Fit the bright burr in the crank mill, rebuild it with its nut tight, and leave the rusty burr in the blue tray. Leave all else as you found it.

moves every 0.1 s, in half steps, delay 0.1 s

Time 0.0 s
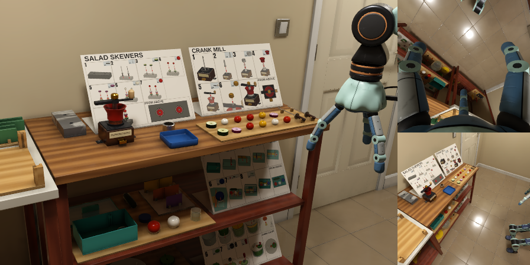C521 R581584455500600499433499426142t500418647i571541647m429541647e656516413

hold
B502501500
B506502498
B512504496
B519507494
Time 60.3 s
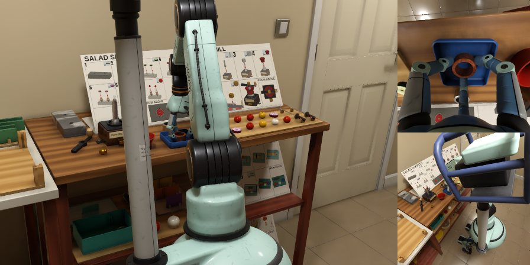C521 R488640610500600500400500509048t500469646i528516646m472516647e498530538

Rt500494500i504503500m496503500
hold
R500484500
R498460500t500499500i501501500m499500500
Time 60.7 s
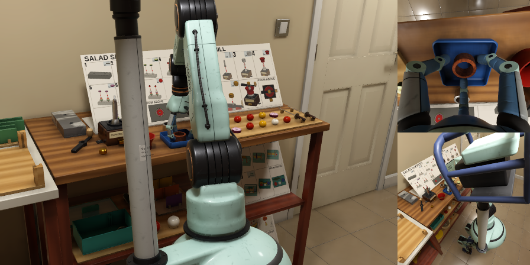C521 R488640609500600500400500509059t500462646i533519646m467519647e498530538

R491444518500508500500
R482438542500516500500
R471454569500526500500
R463480589500532500500
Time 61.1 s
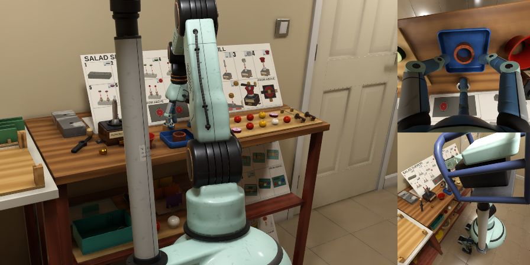C521 R485628616500600500402500518061t500462646i533520646m467519647e497531539

R461506591500534500500
R464522585500532500500
R475530560502522500500
R487534529502510502500
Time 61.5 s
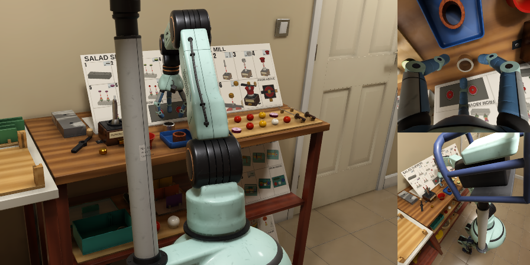C521 R477629634501600499408501540061t500462646i533520646m467519647e493544554

R497526507502504502500
hold
R500502500
hold
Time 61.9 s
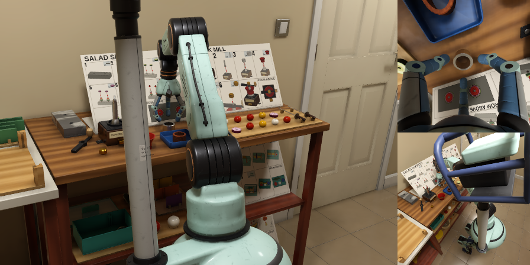C521 R476633636500600500410500543061t500462646i533520646m467519647e493545555

hold
hold
R501512504
R504526507t500504500i496497500m504498500
R503530505
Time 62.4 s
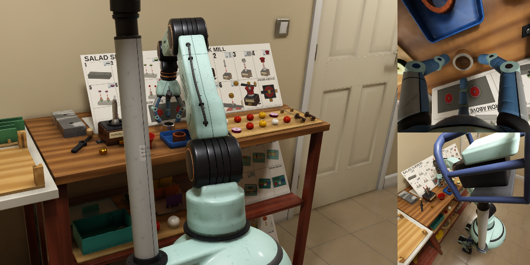C521 R476636637500600500410500543059t500462646i533519646m467519647e493547556

R500526502t500504500m504498500
R500522500t500504500i496498500m504498500
R500518500t500504500i496498500m504498500
R500510500t500504500i496498500m504498500
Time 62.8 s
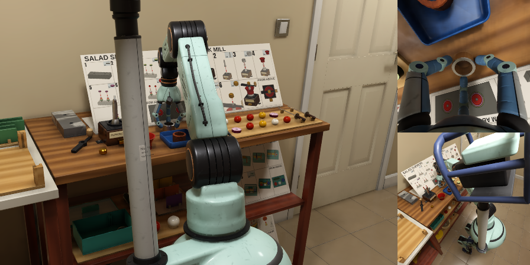C521 R477641637500600500410500543049t500467646i528516646m472516647e493548557

Rt500504500i496498500m504497500
Rt500499500i500500501m501500500
Rt500503499i495497498m506497498
Rt500508498i490494496m511494496
Rt500511496i486492494m514492494
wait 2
R500482500m513492495
